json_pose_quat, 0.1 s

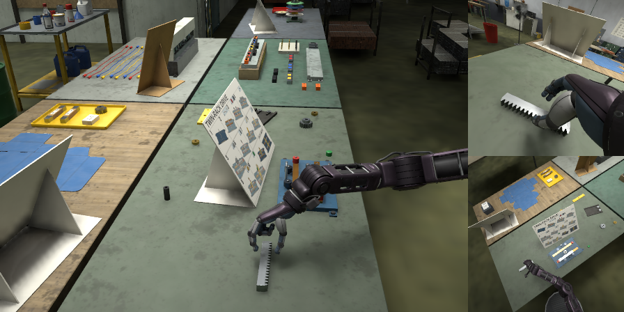R 641 144 54, -3 43 -90, 96 26 9, 39, tips 13 14 105, 20 65 105, 5 65 105, -8 33 55, -18 32 50. Base. Camera 373 934 739, 36 -81 -46, -92 -40 -2
{"arm": {"position": [0.641, 0.144, 0.054], "rotation": [0.147, -0.584, -0.781, -0.167], "gripper": 0.039, "thumb": [0.013, 0.014, 0.105], "index": [0.020, 0.065, 0.105], "middle": [0.005, 0.065, 0.105], "ring": [-0.008, 0.033, 0.055], "little": [-0.018, 0.032, 0.050]}, "base": [0.000, 0.000, 0.000]}

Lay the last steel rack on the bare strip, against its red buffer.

{"arm": {"position": [0.641, 0.143, 0.048], "rotation": [0.146, -0.585, -0.780, -0.168], "thumb": [0.013, 0.013, 0.105]}}
